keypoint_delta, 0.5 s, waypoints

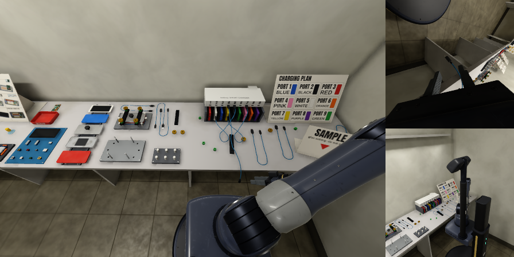R 320 768 260, -71 65 27, -68 -54 -50, 44. Base. Head 0 52. Camera 1541, 0 79 61, 100 0 0

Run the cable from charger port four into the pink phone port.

R494527482504486527500486532 B500500500 E499499
